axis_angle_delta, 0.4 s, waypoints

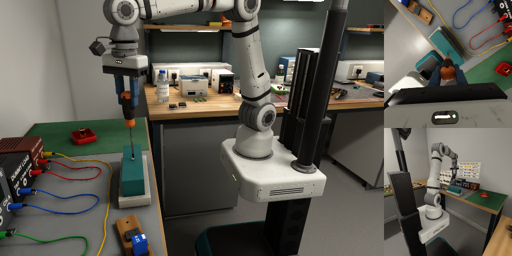R 528 187 269, 0 0 -100, 84 -55 0, 31. Base. Camera 478 882 481, -17 -90 -39, -98 17 2

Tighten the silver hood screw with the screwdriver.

position: -0.2 0.0 0.0; rotation: -0.01 0.00 1.00 56.7; gripper: 2.1
